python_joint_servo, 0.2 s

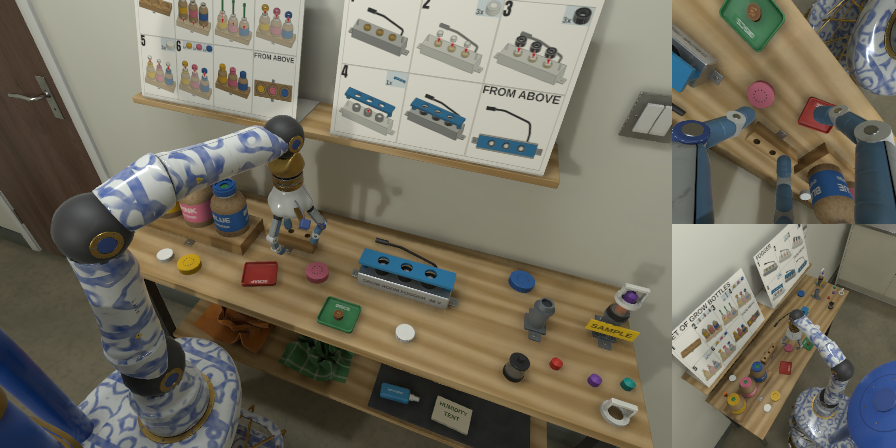R joints 14 -3 -11 96 1 85 -129, 382 -147 156, 4 1 -100, -24 97 0, 70, tips 0 -43 147, 38 21 147, -37 21 146. Torso joints 313. Base. Camera -172 -458 747, 70 27 -66, 36 -93 0
arm.servo_j([0.243, -0.048, -0.191, 1.681, 0.013, 1.475, -2.252])
arm.gripper.move(0.070)
arm.move_thumb(0.000, -0.043, 0.147)
arm.move_index(0.038, 0.021, 0.147)
arm.move_middle(-0.037, 0.021, 0.146)
torso.move(0.313)
base.move(0.000, 0.000, 0.000)

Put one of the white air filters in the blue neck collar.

arm.servo_j([0.312, 0.007, -0.267, 1.679, 0.019, 1.428, -2.349])
arm.move_thumb(0.000, -0.042, 0.146)
